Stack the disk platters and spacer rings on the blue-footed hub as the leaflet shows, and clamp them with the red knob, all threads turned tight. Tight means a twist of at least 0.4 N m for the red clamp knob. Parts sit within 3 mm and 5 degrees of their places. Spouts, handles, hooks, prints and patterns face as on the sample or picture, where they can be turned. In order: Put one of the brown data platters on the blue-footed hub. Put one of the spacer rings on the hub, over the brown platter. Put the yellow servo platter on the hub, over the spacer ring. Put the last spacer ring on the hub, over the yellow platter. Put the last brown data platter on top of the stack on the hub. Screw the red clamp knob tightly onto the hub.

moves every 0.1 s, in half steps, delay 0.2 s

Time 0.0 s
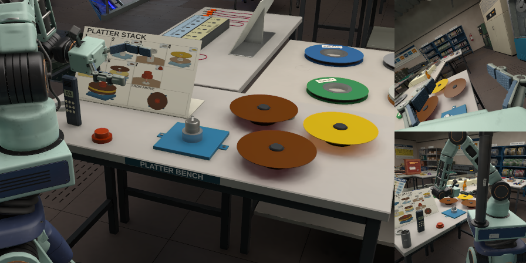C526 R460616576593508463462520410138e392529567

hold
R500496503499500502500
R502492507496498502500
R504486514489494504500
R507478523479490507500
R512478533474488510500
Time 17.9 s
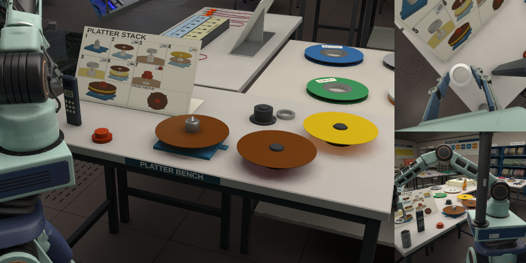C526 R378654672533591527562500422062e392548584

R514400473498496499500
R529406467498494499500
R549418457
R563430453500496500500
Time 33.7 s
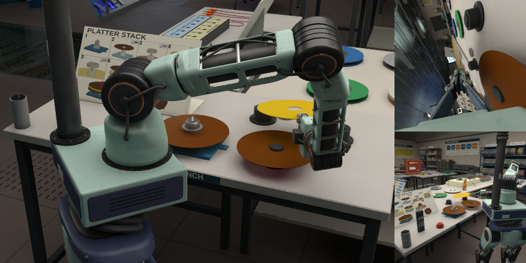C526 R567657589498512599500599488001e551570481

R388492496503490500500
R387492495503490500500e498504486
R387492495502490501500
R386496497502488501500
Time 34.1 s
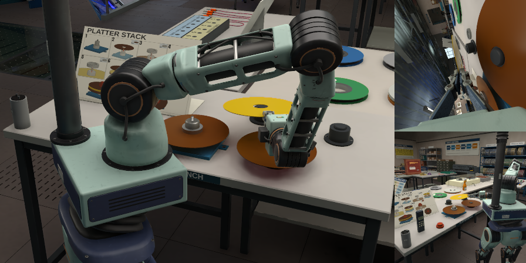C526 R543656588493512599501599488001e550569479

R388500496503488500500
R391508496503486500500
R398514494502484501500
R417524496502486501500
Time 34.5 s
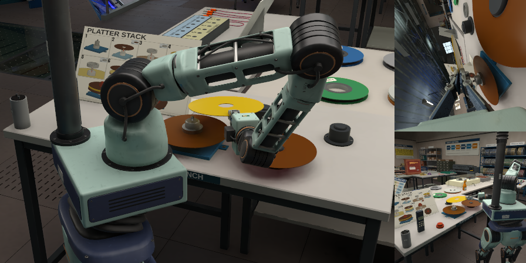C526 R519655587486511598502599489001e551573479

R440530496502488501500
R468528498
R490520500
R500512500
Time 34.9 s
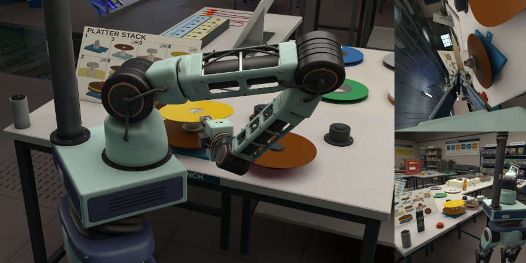C526 R502661586476511597503599489001e554582482

hold
R500502500
R500500500503500500500
hold
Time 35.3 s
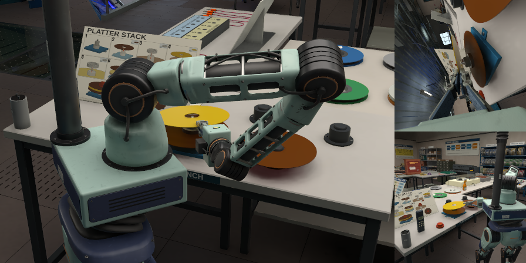C526 R502663587476511596503599489001e554583483

hold
R500508500502500501500
R502516501
R502522501
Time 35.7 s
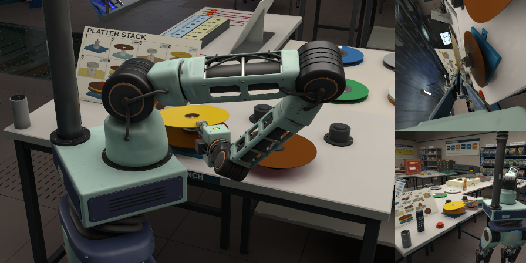C526 R502663587476511597503599490001e554584483

R500526500
R500524500
R500520500
R500514500
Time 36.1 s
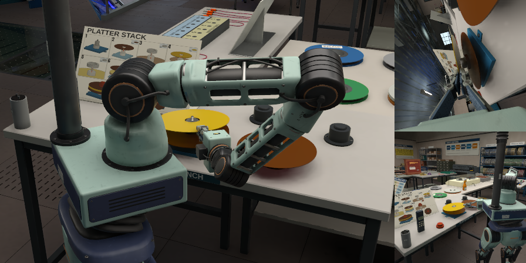C526 R502668587476510597503599490001e555590484

hold
hold
hold
R500502500
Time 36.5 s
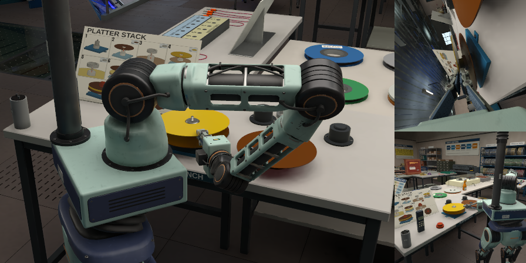C526 R502670587476508597502600492001e555593483

R500498500
R500494500
R500492497
hold
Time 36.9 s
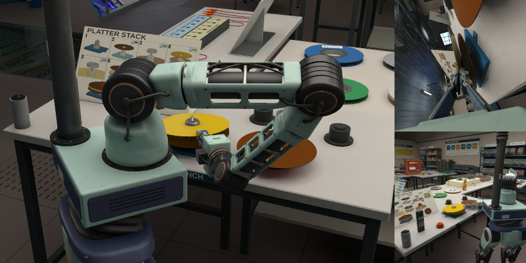C526 R502670587476511596503599489001e555590484

R501498498
R501502498
R501504498
R498504499
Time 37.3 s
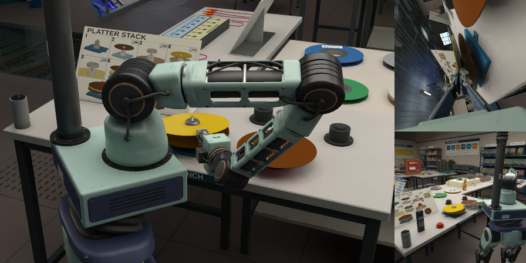C526 R502670587476511596503599490001e555590484

R498504499
hold
R501500498
hold
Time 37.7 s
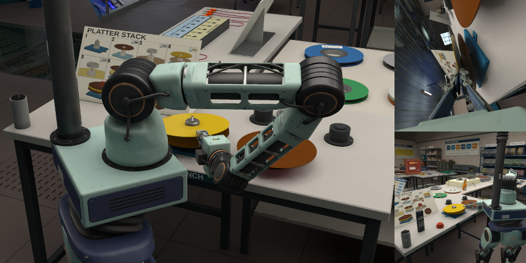C526 R502671586476510597503599490001e555592484

hold
R500500500500500500523
hold
hold
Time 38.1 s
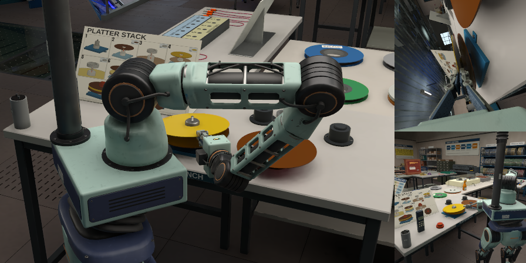C526 R502671586476511597503599490007e555591484

hold
hold
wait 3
R503500487
R507500475
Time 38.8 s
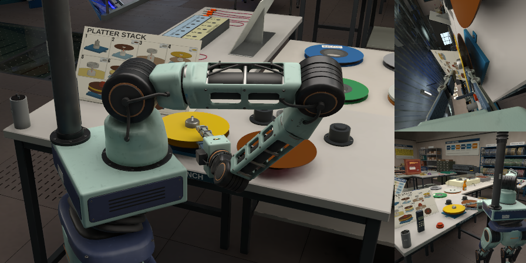C526 R502671586476510597503599490029e555591484

R510500462
R514498460
R529486469498502493500
R547474486494506482500
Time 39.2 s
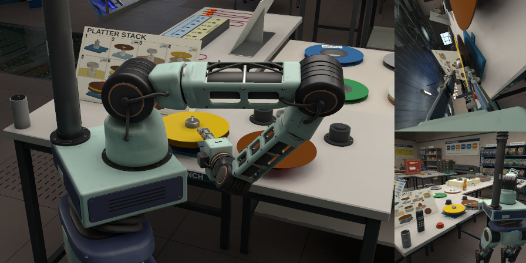C526 R504671580476510597503599490029e554588479

R566458504490508474500
R579448516488510470500
R582448532486510469500
R583454543485508468500
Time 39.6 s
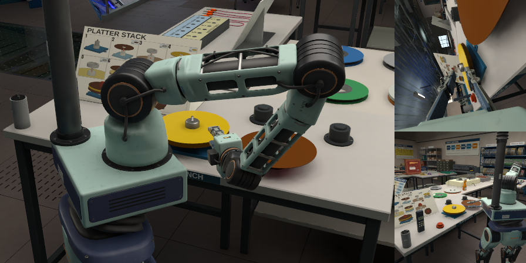C526 R515664578483519597516597484029e550569478

R582462554482508468500
R581466562482508468540
R578472569482506468540e464438558
R577478573481506470540e466450562
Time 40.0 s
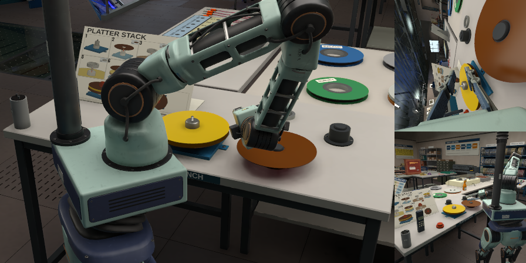C526 R533654588495534594537588470029e541548488

R575480579478504473540e467458568
R572484583478504473540
R571486584479502475527
R570488583477502477500
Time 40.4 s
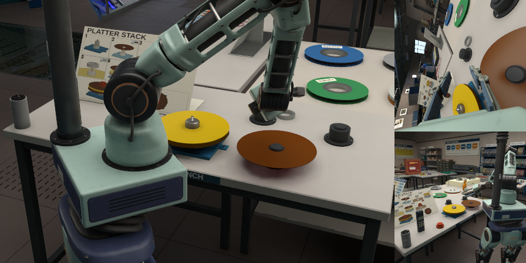C526 R550650604506548588554572457070e534539502

R568492584476500476500
R564498586473498476500
R562506587469498478500
R554512586469496478500
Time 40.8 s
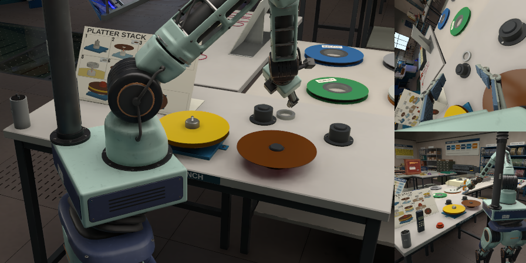C526 R564647623515561578565553446090e531539516

R544522580468494480500
R535532576468494482500e517570572
R519546566467492484500e502568585
R503558561467490487500e492572591
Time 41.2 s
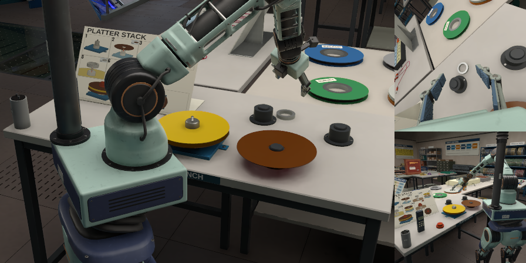C526 R575650641522575563573529439090e537553528

R494566553466488491500
R489570550468488492500
R489564540474490495500
R492552527482492496500
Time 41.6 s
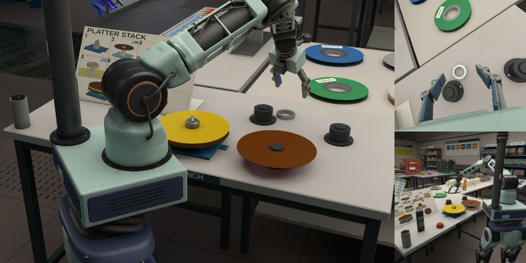C526 R576662653524587544580508441090e535570547

R497536513491496498500
R501524506
R502512501
R503508500
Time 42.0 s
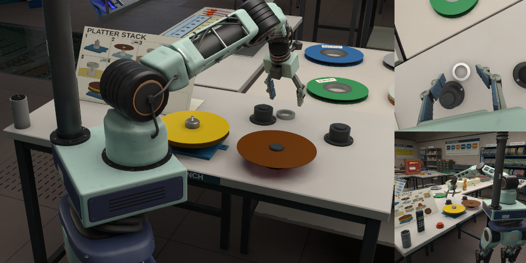C526 R574672659523591535583500444090e531580556

hold
hold
hold
R500510503
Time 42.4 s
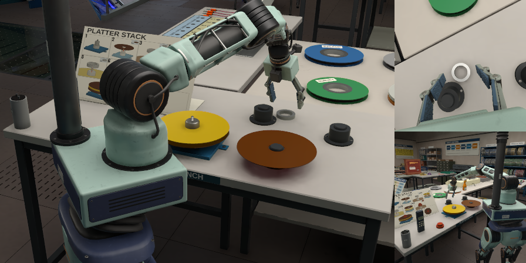C526 R575674659524591535583500444090e531581556

R501522506
R501536508
R504538508
R503534505
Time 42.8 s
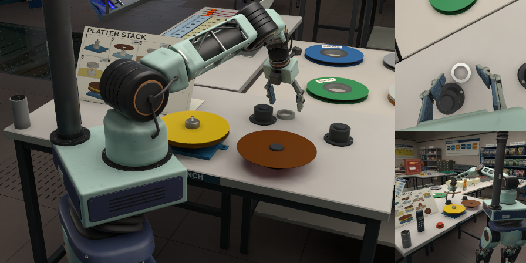C526 R575678660524591535583500444090e531584557

R502522504
R502512501
hold
hold
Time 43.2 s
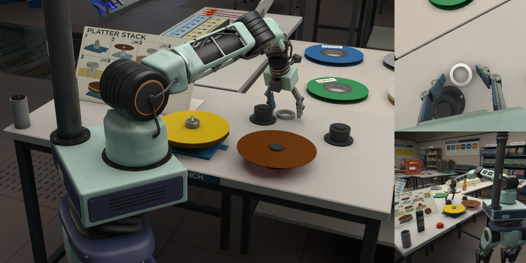C526 R575683660524591535583500444090e530589559

R500500500500500500461
hold
hold
hold
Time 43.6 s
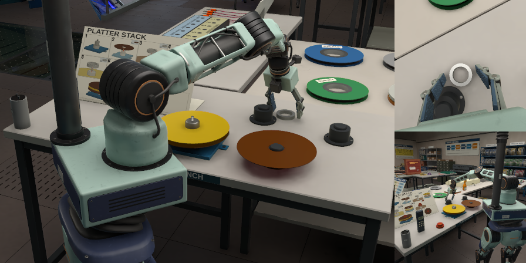C526 R576683660524590535583500444077e530589559

hold
hold
hold
hold
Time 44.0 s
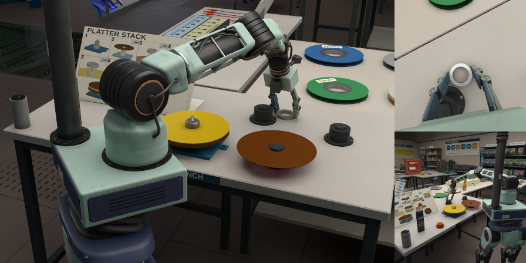C526 R575683660524590535583500444062e530589559

R500488500
R498476499
R491456493
R481440485
R467430474500498500500
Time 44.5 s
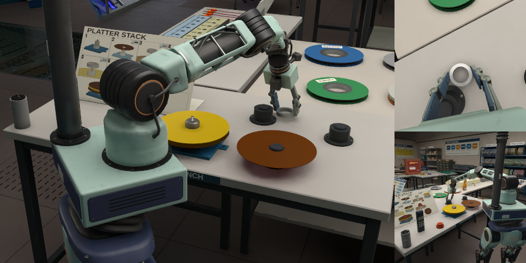C526 R574678660524590535583500444062e530584557

R450430466
R435442456499498502500
R422458451e487414462
R415470446e479420465
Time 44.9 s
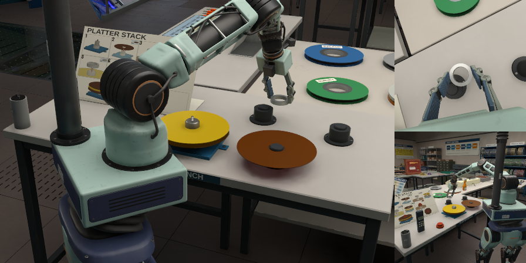C526 R564664653524590536583500445062e530565550

R412476446e469424471
R411482445497498500500e463428476
R408486445e456434481
R410488447e452438483
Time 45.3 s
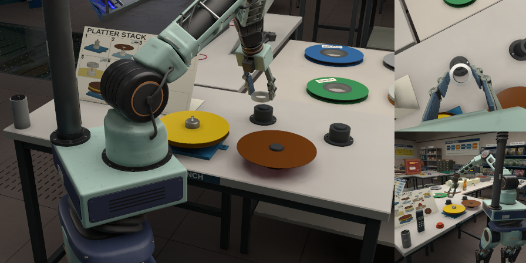C526 R546659642523590536584500446062e523547543

R410488447e448442485
R408490448e447446486
R408492448e444452487
R411492448e443456485
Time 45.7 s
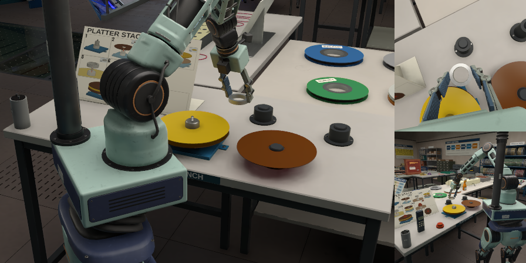C526 R526656630523590536584500446062e512534540

R408492448500498500500e444460484
R410494449
R417500453
R432512464499498502500
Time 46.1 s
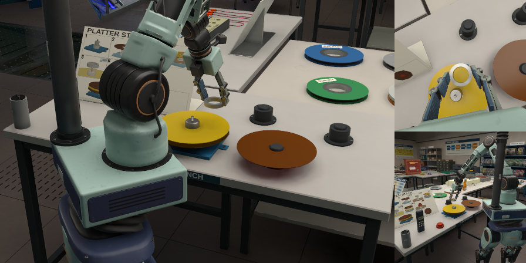C526 R506655619523590537585500447062e499525536

R450522476499496502500
R474522487
R491518495
R498512499
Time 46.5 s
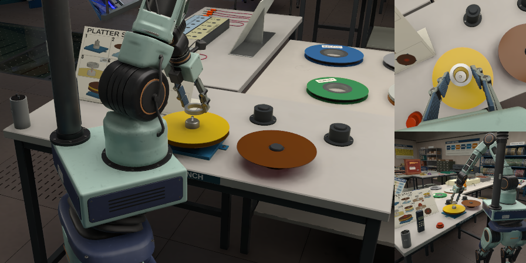C526 R495658613522591536585500448062e494524538

R502506501
hold
R500500500
hold
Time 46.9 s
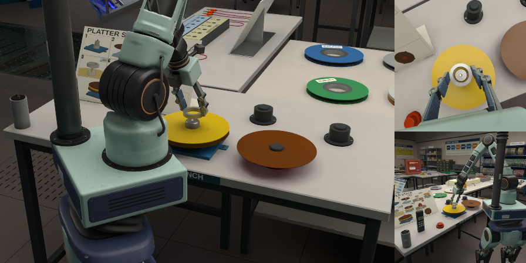C526 R495660613522591536586500448062e494525539

hold
R497506500
R494514501
R496522502
R497524500
R500524500
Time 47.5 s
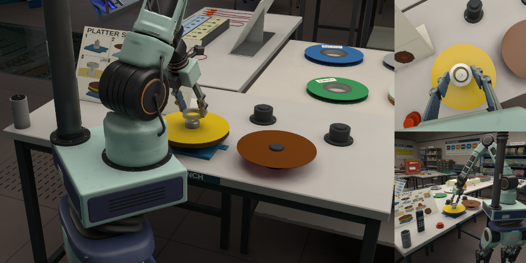C526 R494662613522591536585500448062e495526541

R500526500
R500524500
R500518500
R500510500
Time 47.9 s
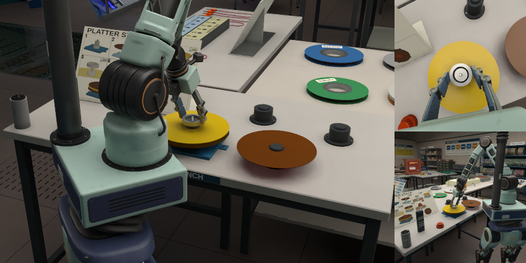C526 R494668613522591536585500448062e497530545

hold
hold
R500500500501500498516
hold
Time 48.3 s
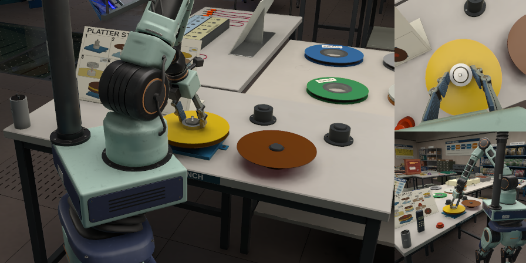C526 R494670613522591536586500448062e497531546

hold
hold
hold
hold
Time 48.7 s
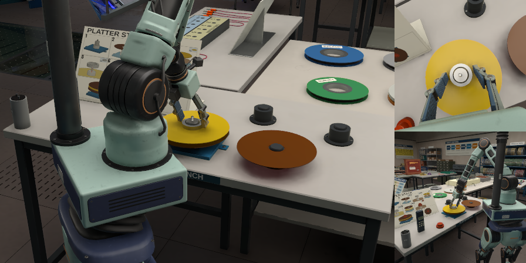C526 R494670613522590537586500448078e497531547

R500490497
R498478496
R497466495501496496500
R495462493503494490500
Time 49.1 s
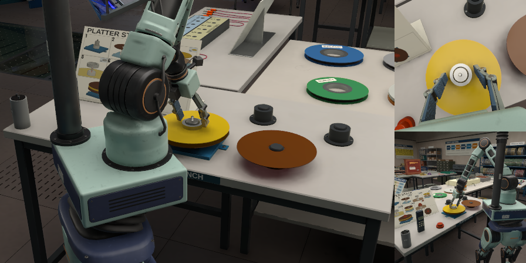C526 R494667613522590537586500448078e496529545

R492464494508490481500
R491472493508488473500
R491476495508486468500
R491478498507486465500
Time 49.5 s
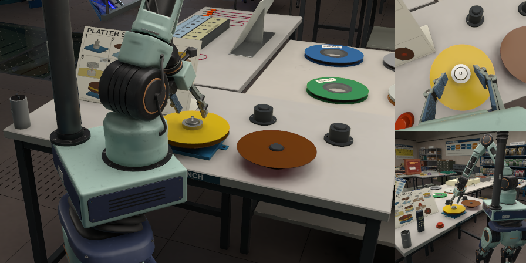C526 R493660611531585542588491454078e490525542

R491480495506488464500
R491482493501490463469
R495482491498492463500
R497486488496494463500
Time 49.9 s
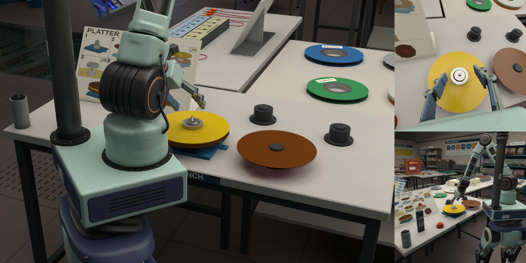C526 R491656610548573549587468462076e483526546

R500488484496494463500
R502490478493496464500
R505492474490498464500
R509494469488500463500
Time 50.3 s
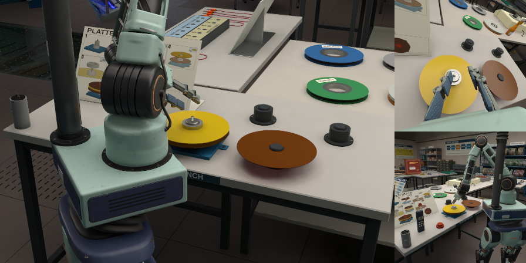C526 R490653607564560549577445467047e475530554

R514496463487500464500
R518500458486500466500
R524504447484502465500
R529508441483504464500
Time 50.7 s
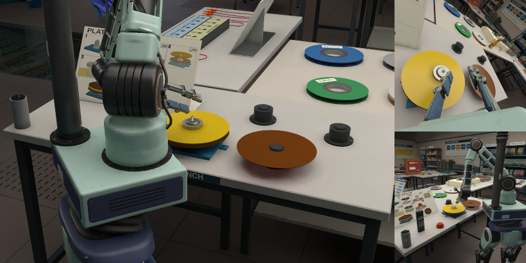C526 R493652599577546544560424474047e468537562

R533514439482506465500
R538522438481506470500
R541532441479508471500
R542542447479508471500
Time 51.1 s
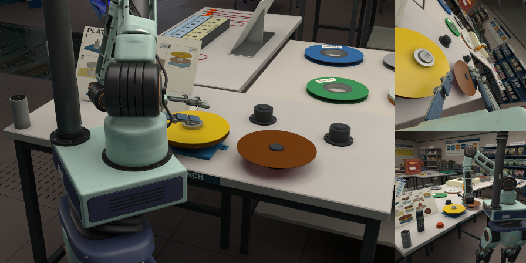C526 R500655586588530537538409484047e462550571

R546558455479510471500e492616552
R548570464480510474500
R548566474482508481500
R544550483487506487500
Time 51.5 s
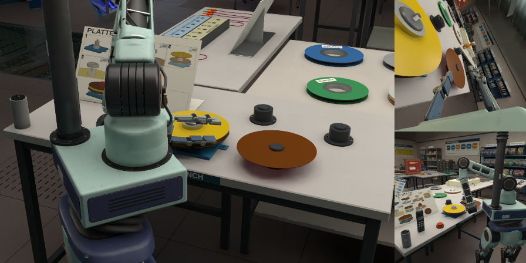C526 R510667576595516527517401497047e460573582

R531528494
R520512500
R510504503499500502500
R506500502
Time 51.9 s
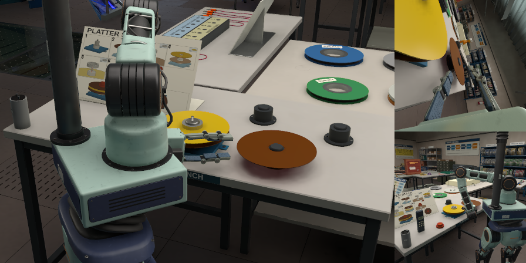C526 R518674574596511524511401502047e461584585

R502500501
hold
hold
hold
R510504503
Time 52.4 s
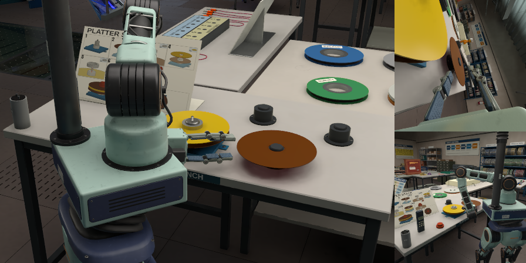C526 R518674574596512524511401503047e462583584

R523506506
R535506507
R539502508
R534500509
R523500506
